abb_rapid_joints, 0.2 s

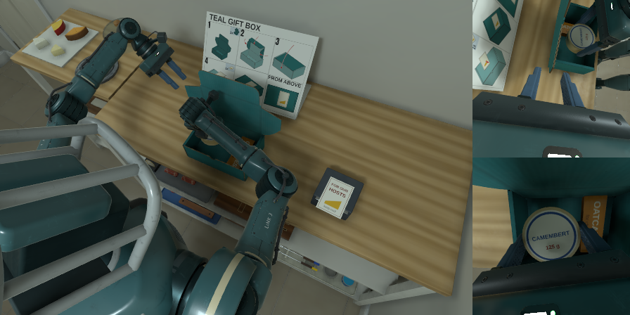R joints 68 0 -72 80 47 -94 62, 508 77 969, 33 5 -94, 15 -99 0, 88. L joints 79 36 -60 50 108 -94 -79, 597 231 1069, -3 -65 -76, -100 6 -1, 36. Torso joints 443. Base. Camera 55 -288 1778, 42 27 -87, 41 -91 -8
T_ROB_R: MoveAbsJ [68.1,0.1,-72.0,80.1,47.2,-94.2,62.3], vmax, fine, tool0;
T_ROB_R: g_MoveTo 87.7;
T_ROB_L: MoveAbsJ [78.7,35.9,-60.4,49.8,108.4,-94.0,-78.8], vmax, fine, tool0;
T_ROB_L: g_MoveTo 36.1;
Set_torso [443.4];
Set_base [0.0,0.0,0.0];

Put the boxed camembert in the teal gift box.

T_ROB_R: MoveAbsJ [65.3,0.0,-74.8,76.2,44.9,-88.4,61.3], vmax, fine, tool0;
T_ROB_R: g_MoveTo 77.0;
T_ROB_L: MoveAbsJ [78.8,35.9,-60.4,49.9,108.4,-94.0,-78.7], vmax, fine, tool0;
Set_torso [442.5];
Set_base [0.0,-0.1,0.0];
